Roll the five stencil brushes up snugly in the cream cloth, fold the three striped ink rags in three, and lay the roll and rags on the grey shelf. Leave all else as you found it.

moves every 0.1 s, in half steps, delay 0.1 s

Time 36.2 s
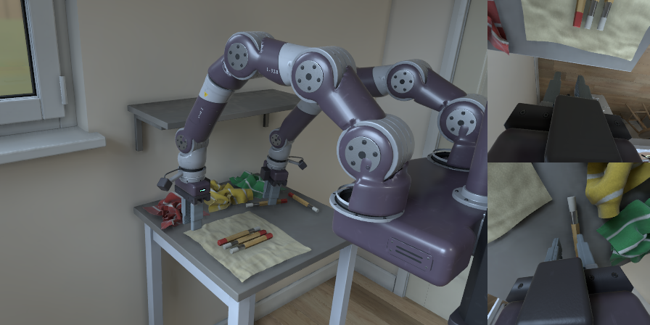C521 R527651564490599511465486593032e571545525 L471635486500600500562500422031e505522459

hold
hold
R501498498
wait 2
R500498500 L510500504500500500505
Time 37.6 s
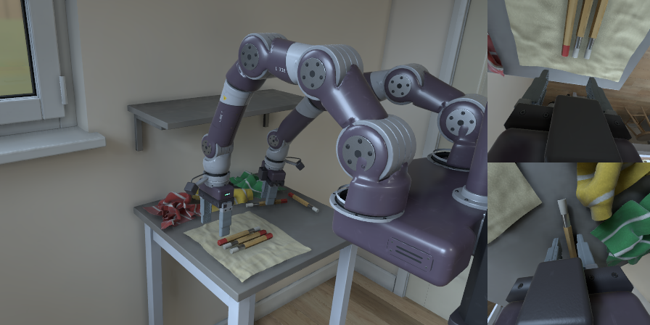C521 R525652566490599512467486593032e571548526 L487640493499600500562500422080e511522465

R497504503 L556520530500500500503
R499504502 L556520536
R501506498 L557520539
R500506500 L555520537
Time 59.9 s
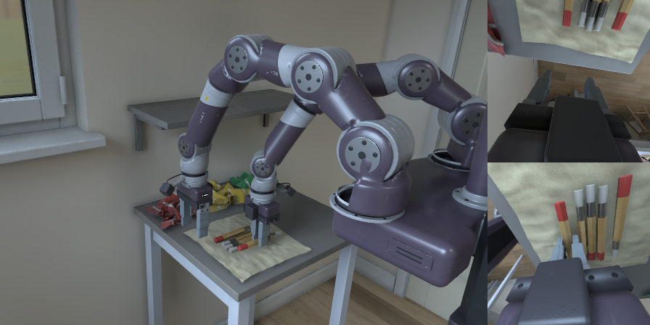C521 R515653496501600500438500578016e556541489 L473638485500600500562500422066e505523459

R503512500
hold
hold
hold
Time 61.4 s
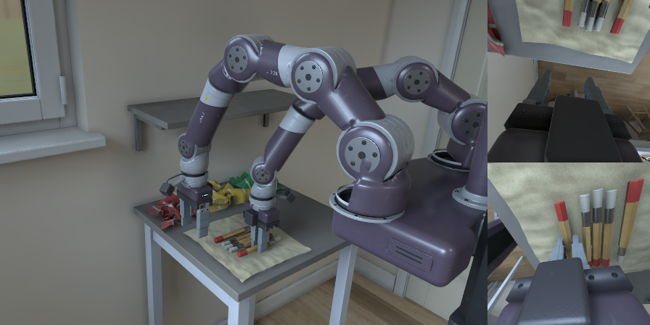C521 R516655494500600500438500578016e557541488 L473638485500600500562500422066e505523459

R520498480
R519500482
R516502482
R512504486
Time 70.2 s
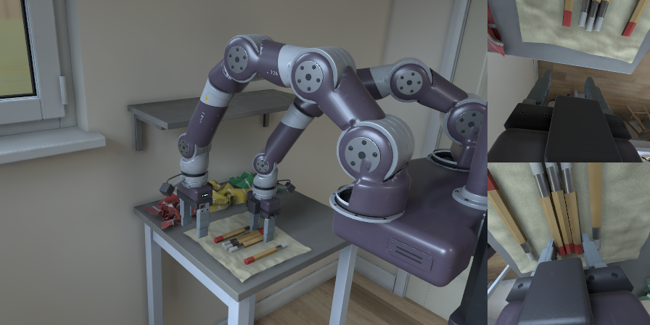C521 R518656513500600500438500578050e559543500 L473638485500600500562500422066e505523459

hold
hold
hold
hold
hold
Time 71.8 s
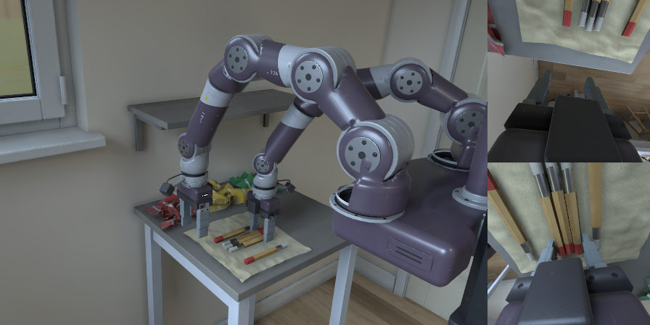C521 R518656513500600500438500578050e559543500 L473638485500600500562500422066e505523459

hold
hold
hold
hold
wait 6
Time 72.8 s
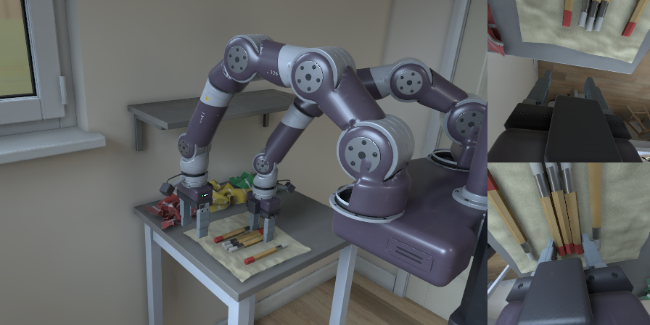C521 R518656513500600500438500578050e559543500 L473638485500600500562500422066e505523459

hold
hold
hold
hold
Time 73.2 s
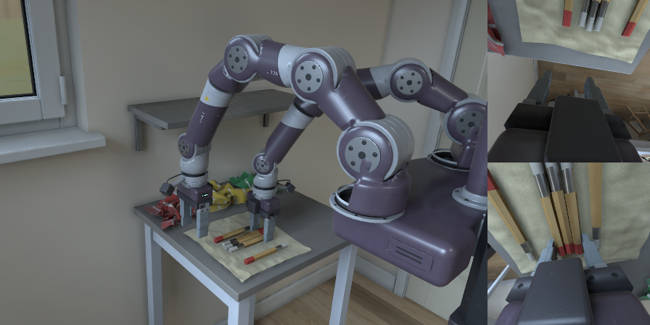C521 R518656513500600500438500578050e559543500 L473638485500600500562500422066e505523459

hold
hold
hold
hold
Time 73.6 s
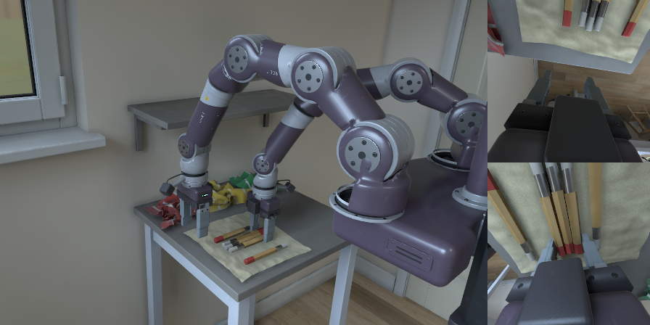C521 R518656513500600500438500578050e559543500 L473638485500600500562500422066e505523459

hold
hold
hold
hold
hold
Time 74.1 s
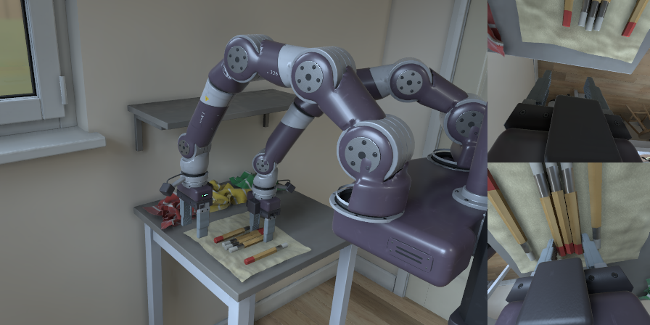C521 R518656513500600500438500578050e559543500 L473638485500600500562500422066e505523459

hold
hold
hold
hold
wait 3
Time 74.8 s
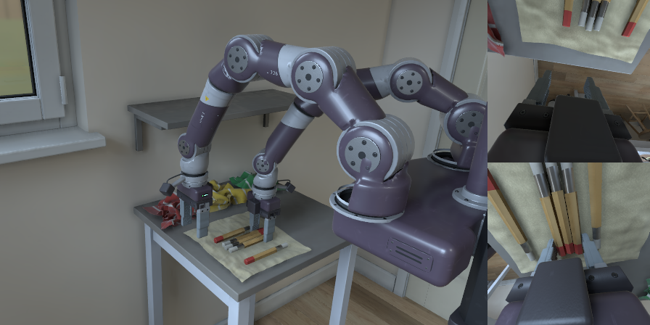C521 R518656513500600500438500578050e559543500 L473638485500600500562500422066e505523459

hold
hold
hold
hold
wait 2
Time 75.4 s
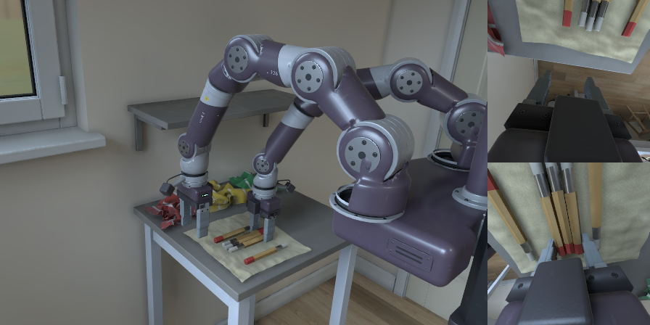C521 R518656513500600500438500578050e559543500 L473638485500600500562500422066e505523459

hold
hold
hold
hold
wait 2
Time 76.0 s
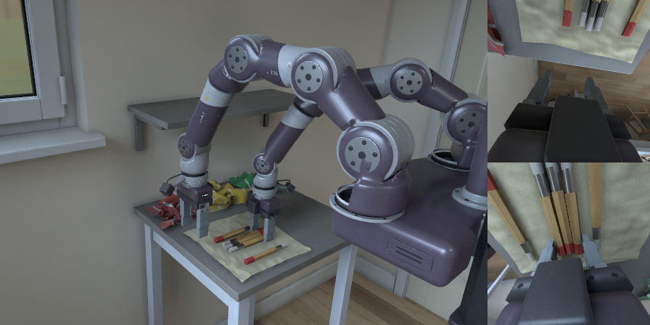C521 R518656513500600500438500578050e559543500 L473638485500600500562500422066e505523459

hold
hold
hold
hold
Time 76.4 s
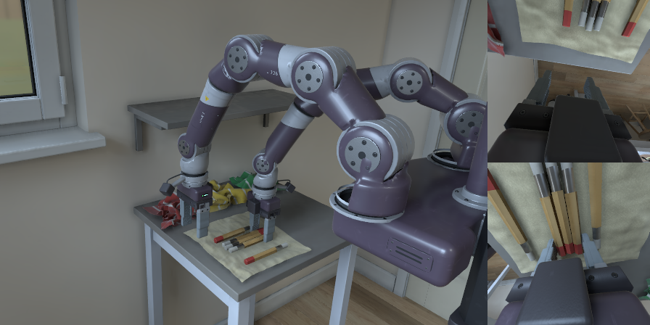C521 R518656513500600500438500578050e559543500 L473638485500600500562500422066e505523459

hold
hold
hold
hold
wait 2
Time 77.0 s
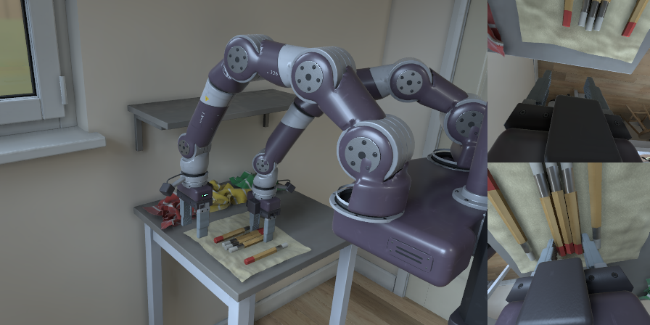C521 R518656513500600500438500578050e559543500 L473638485500600500562500422066e505523459

hold
hold
hold
hold
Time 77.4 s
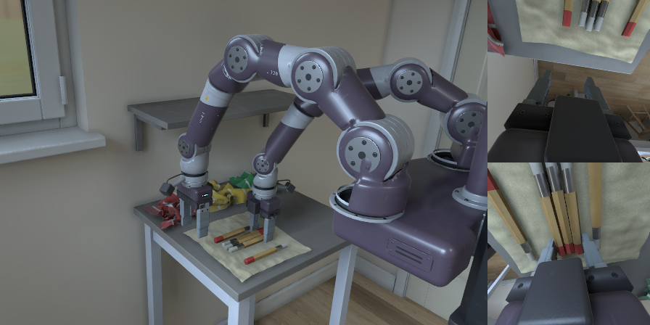C521 R518656513500600500438500578050e559543500 L473638485500600500562500422066e505523459

hold
hold
hold
hold
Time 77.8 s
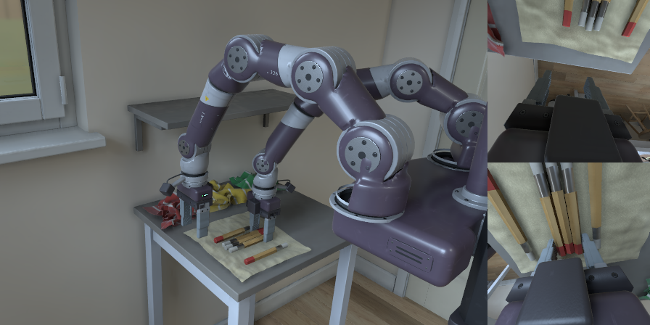C521 R518656513500600500438500578050e559543500 L473638485500600500562500422066e505523459

hold
hold
hold
hold
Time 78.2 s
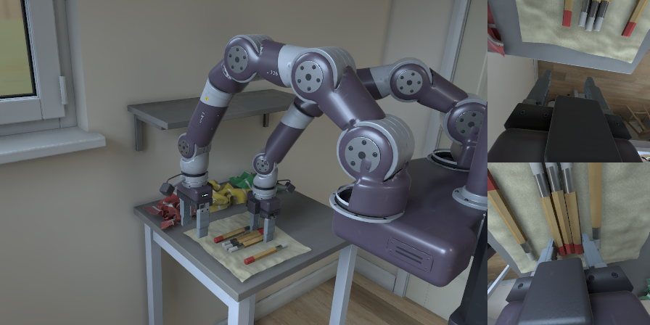C521 R518656513500600500438500578050e559543500 L473638485500600500562500422066e505523459

hold
hold
hold
hold
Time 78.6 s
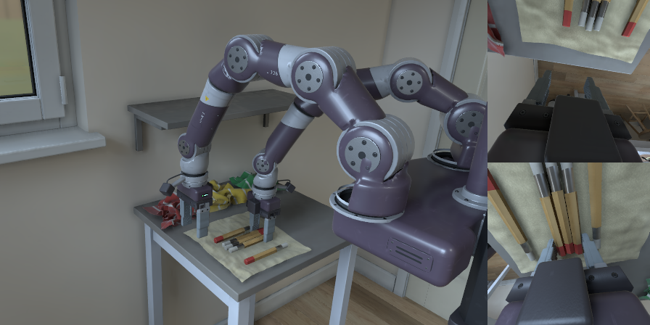C521 R518656513500600500438500578050e559543500 L473638485500600500562500422066e505523459

hold
hold
hold
hold
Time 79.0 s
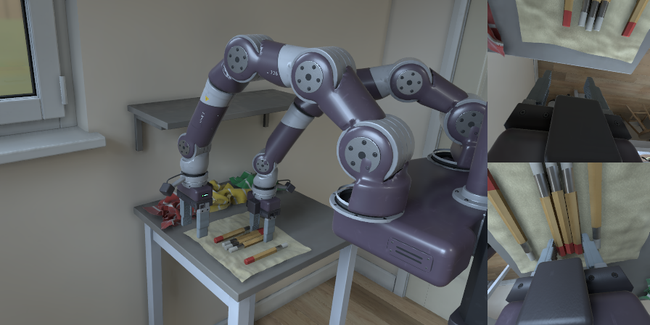C521 R518656513500600500438500578050e559543500 L473638485500600500562500422066e505523459

hold
hold
hold
hold
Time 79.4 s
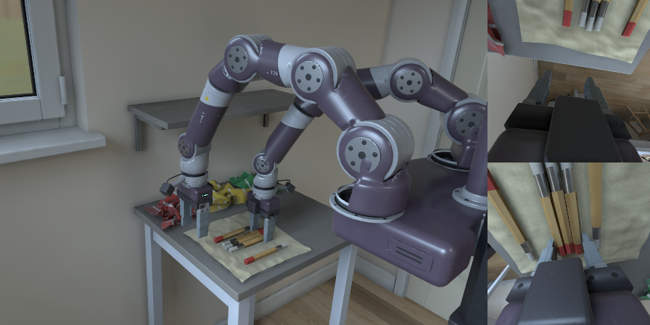C521 R518656513500600500438500578050e559543500 L473638485500600500562500422066e505523459

hold
hold
hold
hold
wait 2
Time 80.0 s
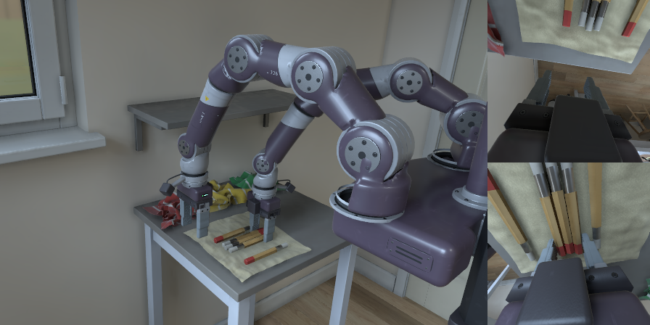C521 R518656513500600500438500578050e559543500 L473638485500600500562500422066e505523459

hold
hold
hold
hold
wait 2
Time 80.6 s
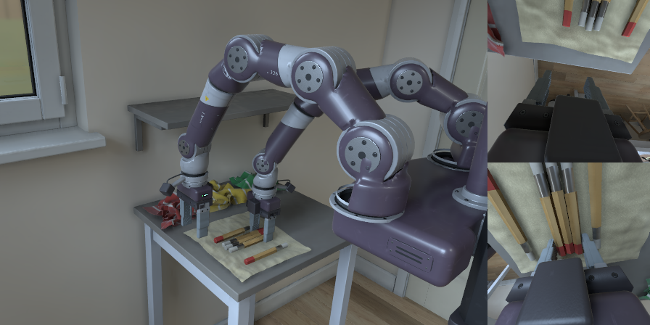C521 R518656513500600500438500578050e559543500 L473638485500600500562500422066e505523459

hold
hold
hold
hold
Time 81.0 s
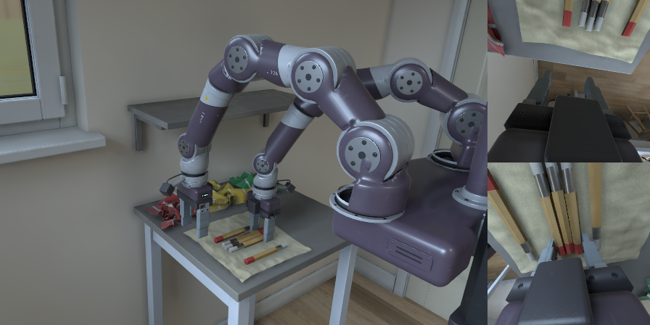C521 R518656513500600500438500578050e559543500 L473638485500600500562500422066e505523459

L506500505500500500496
R504498498 L509502514
R507496495 L515506526500500500494
R508496494 L520508535
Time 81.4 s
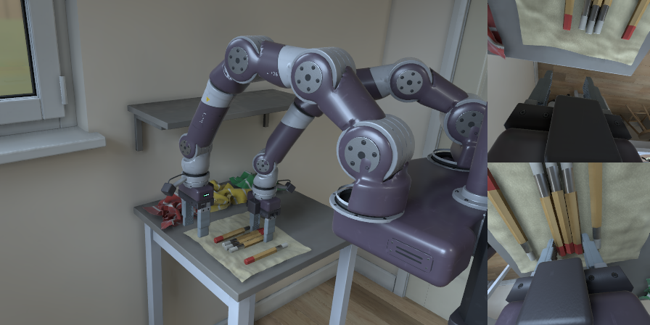C521 R519656513500600500438500578050e559543500 L474639488500600500562500422056e505524461

R507496492 L525512538500500500494
R507498492 L528514538
R508498491 L531518538502500501494
R509498492 L534520534
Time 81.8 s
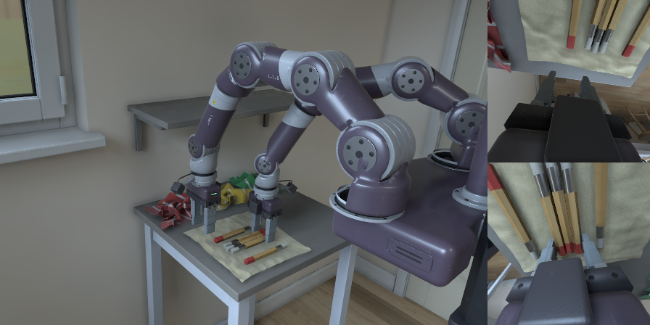C521 R520656511500600500438500578050e559542499 L479642496500600500562500422044e508528466

R509498492 L533520532500500500494
R508500491 L535520530
R508500491 L533522529500500500495
R508500494 L532520525502500501494
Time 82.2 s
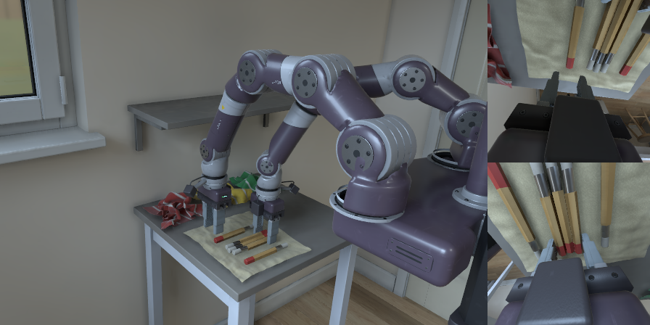C521 R521656510500600500438500578050e559541498 L486647503500600500563500422033e512532472

R507500495 L524516518
R505500494 L516510512
L509504505
hold
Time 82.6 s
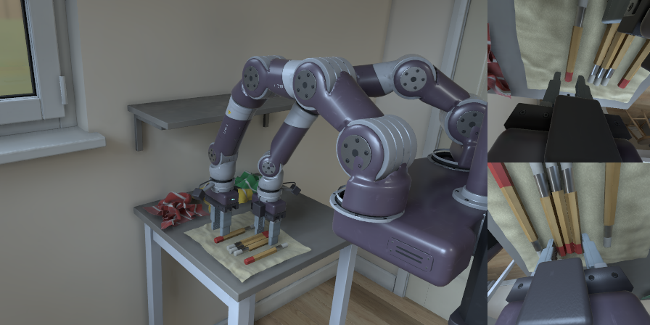C521 R522656509500600500438500578050e559541498 L489650506500600500562500422032e514534474

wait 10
R503498500
hold
hold
hold
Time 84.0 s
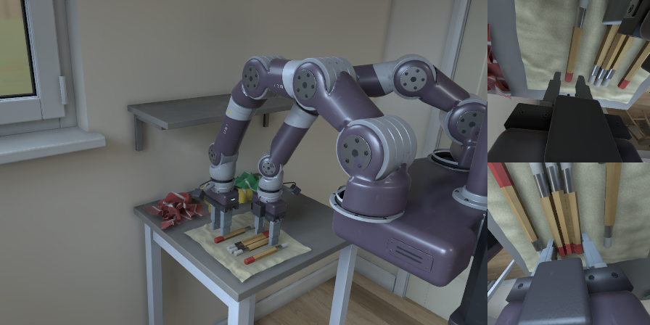C521 R522656509500600500438500578050e559541498 L489650506500600500562500422032e514534474

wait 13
L503502500
L503506500500498500500
L503512500
L503516497500496500497
L504518495
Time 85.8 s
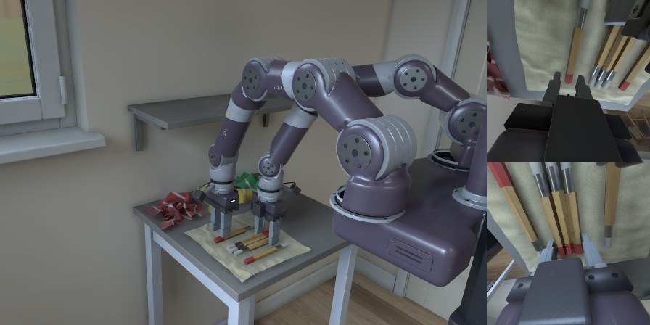C521 R522656509500600500438500578050e559541498 L489652506500600500563500423030e513537474

L504516498500496500500
L504512498
L503508500500498500500
hold
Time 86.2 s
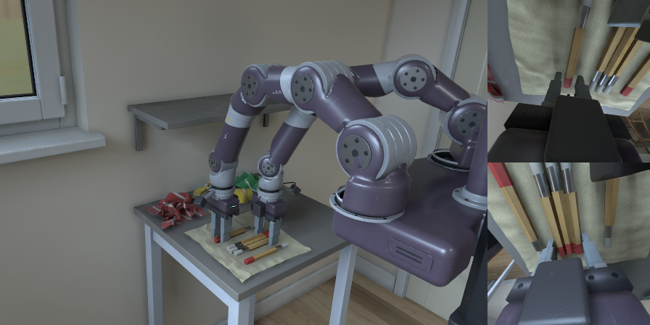C521 R522656509500600500438500578050e559541498 L490655505500600500565500424029e513539475

hold
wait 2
L501498498500500500494
hold
hold
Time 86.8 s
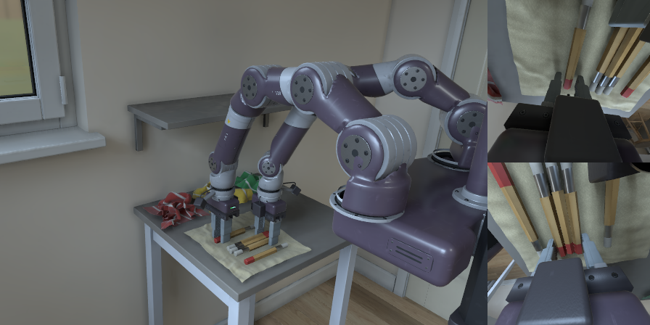C521 R522656509500600500438500578050e559541498 L490656505500600500565500424023e513539474

L503498500500500500494
hold
L503498500500500500494
hold
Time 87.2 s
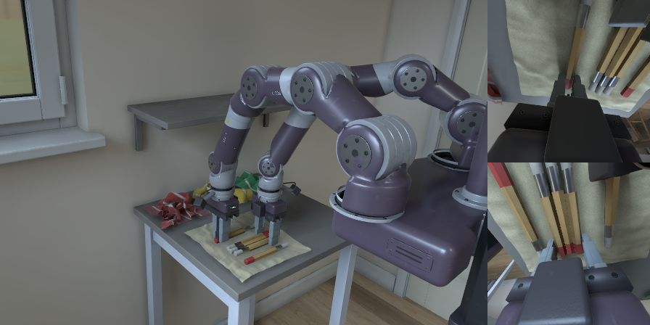C521 R522656509500600500438500578050e559541498 L490656505500600500565500424017e513539475

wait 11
L501490496
L500482494
L496474489
L492472482
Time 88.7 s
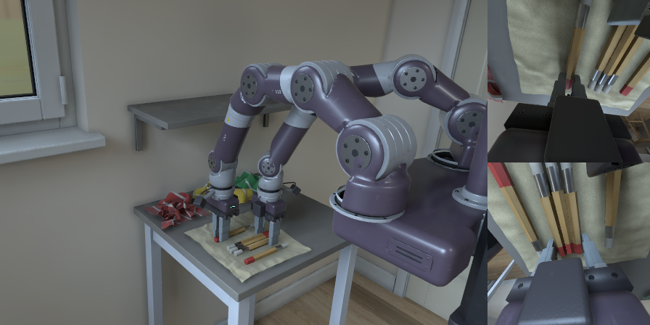C521 R522656509500600500438500578050e559541498 L489654505500600500565500424016e513538474

L482474471500502500500
L477482462500504500500
L482488460500506500500
L493492462
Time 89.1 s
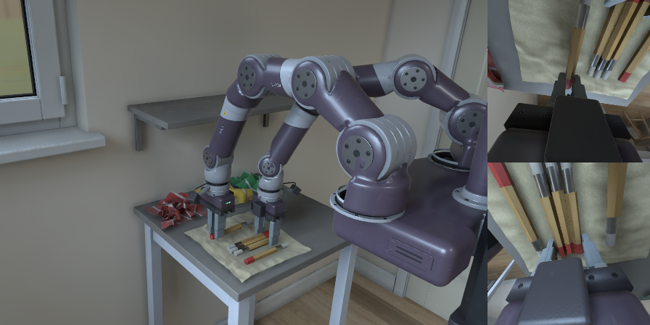C521 R522656509500600500438500578050e559541498 L485649498501600500564500423016e510532469

L513496461
L528498458499502502500
L534498461
L531498471
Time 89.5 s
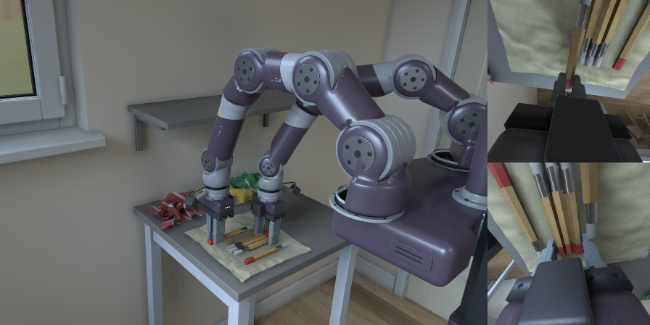C521 R522656509500600500438500578050e559541498 L488649490500600500562500422016e510528466

L532500493
L537504516
L537506527
L535506527
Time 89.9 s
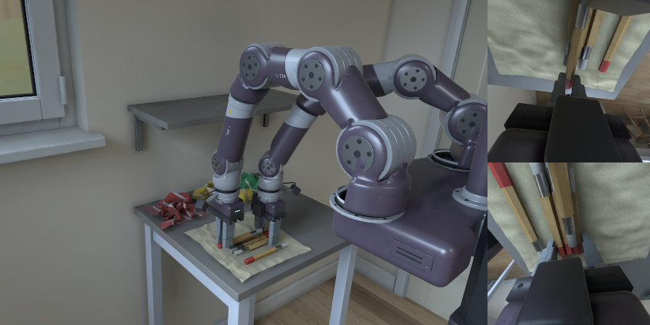C521 R522656509500600500438500578050e559541498 L494650490500600500562500422016e514528469

L527504521
L518502513
hold
hold
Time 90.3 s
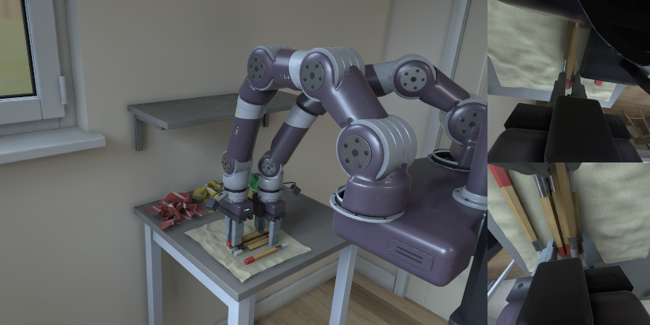C521 R522656509500600500438500578050e559541498 L499651494500600500562500422016e517529471

hold
L503498500
hold
hold
hold
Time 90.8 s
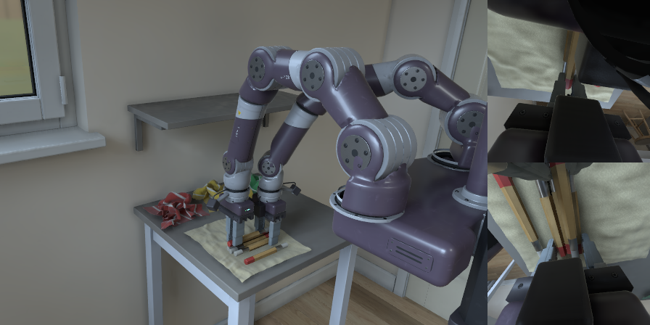C521 R522656509500600500438500578050e559541498 L499651494500600500562500422016e517529471

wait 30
L501500498
L503502500
L503504500
hold
L503500500
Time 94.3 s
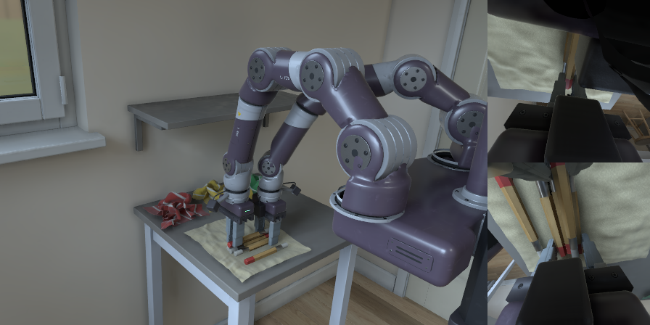C521 R522656509500600500438500578050e559541498 L499652494500600500562500422016e516530471

hold
hold
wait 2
L501500498500500500510
L501500498500500500507
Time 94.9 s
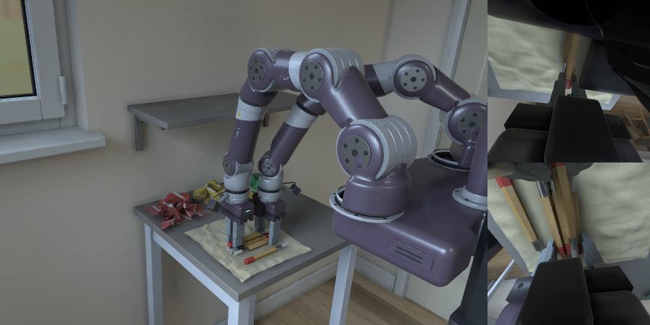C521 R522656509500600500438500578050e559541498 L499652494500600500562500422017e516530471

hold
hold
hold
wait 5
L503488500
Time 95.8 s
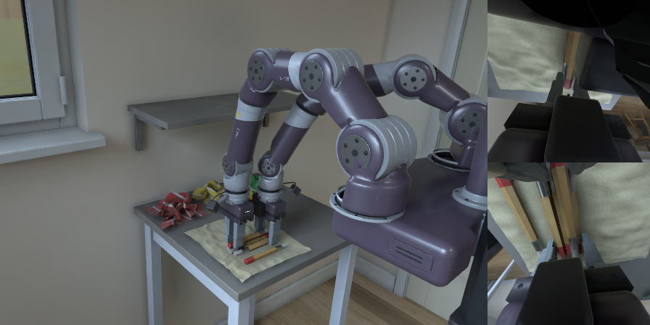C521 R522656509500600500438500578050e559541498 L499652494500600500562500422023e516530471

L501478498
L503474497
L507478492500500500505
L517486480
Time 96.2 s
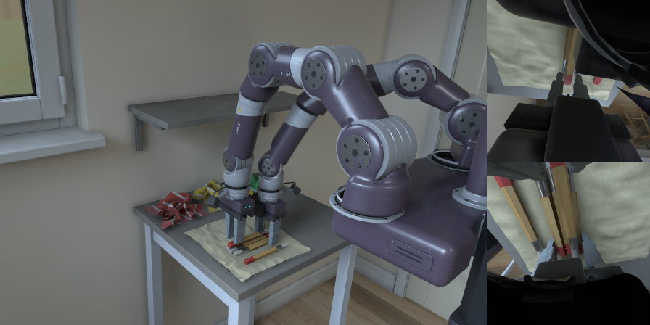C521 R522656509500600500438500578050e559541498 L500648493500600500562500422026e517526470

L527494465500500500504
L535500456
L537500458
L536506465
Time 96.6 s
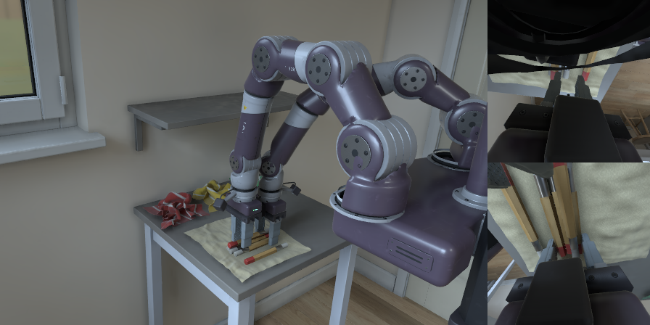C521 R522656509500600500438500578050e559541498 L505647487500600500562500422030e518524469

L532514472
L526516483
L518512489
L510506495
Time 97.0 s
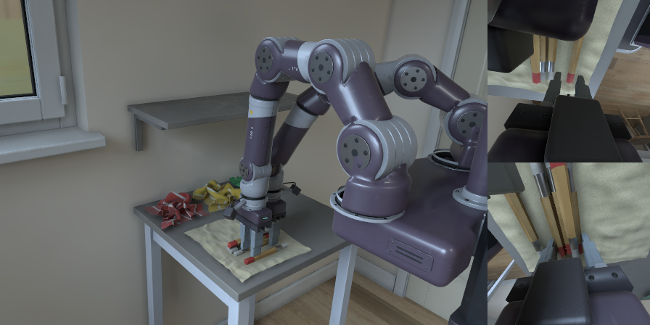C521 R522656509500600500438500578050e559541498 L511650482500600500562500422030e520524469

hold
hold
hold
hold
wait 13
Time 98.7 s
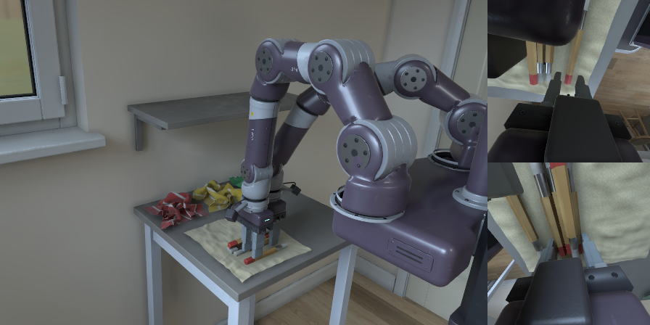C521 R522656509500600500438500578050e559541498 L511651481500600500562500422030e520525469

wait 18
L503502497500498500500
L503508497
L503514497500496500500
L503518497500496500497
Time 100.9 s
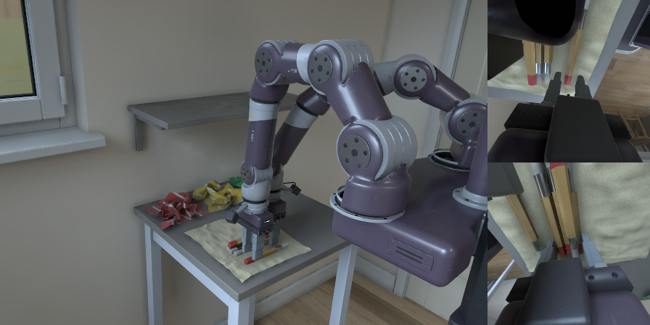C521 R522656509500600500438500578050e559541498 L511653481500600500564500423030e520526469

L503516497502496501500
L503510497
L501504498500498500500
hold
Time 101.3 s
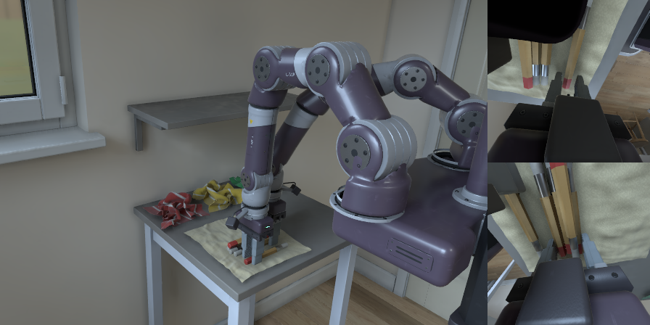C521 R522656509500600500438500578050e559541498 L511655480500600500565500424027e519529469

hold
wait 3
L503498500502500501492
hold
L501498498500500500492
